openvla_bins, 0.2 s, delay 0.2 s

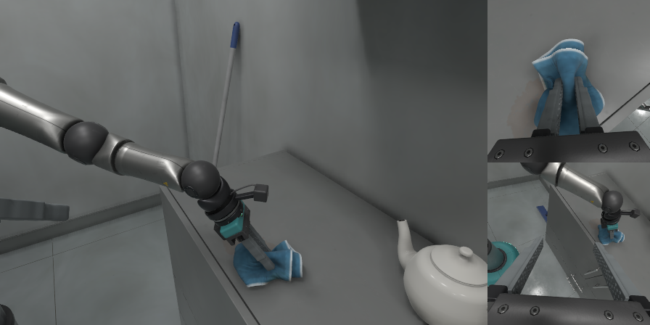R -247 59 335, 20 21 96, 98 -10 -18, 80. L 51 200 624, 56 74 37, -6 48 -88, 17. Camera 1364, 0 -88 -48

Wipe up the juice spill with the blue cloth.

128 128 128 128 128 128 255 128 128 128 128 128 128 30
